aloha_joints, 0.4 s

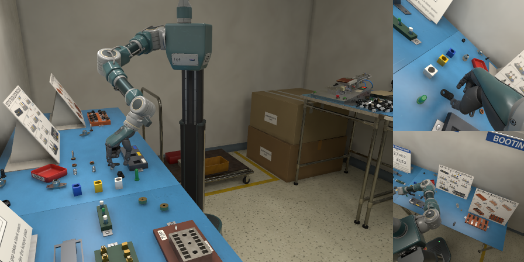R joints 74 14 -108 68 -133 78 -63, 637 -66 947, 0 0 -100, 68 -74 0, 17, tips 15 24 124, 15 69 125, 7 44 74, -10 40 66, -21 39 60. Torso joints 881. Base. Camera 1518 475 1389, -92 -26 -30, -27 96 1
[1.295, 0.246, -1.882, 1.179, -2.328, 1.366, -1.101, 0.18, 0.015, 0.024, 0.124, 0.015, 0.069, 0.125, 0.007, 0.044, 0.074, -0.010, 0.040, 0.066, -0.021, 0.039, 0.060, 0.881, 0.000, 0.000, 0.000]

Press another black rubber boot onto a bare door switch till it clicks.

[1.286, 0.245, -1.887, 1.175, -2.339, 1.355, -1.090, 0.17, 0.015, 0.024, 0.124, 0.015, 0.069, 0.125, 0.006, 0.043, 0.074, -0.010, 0.040, 0.066, -0.021, 0.039, 0.059, 0.881, 0.000, 0.000, 0.000]
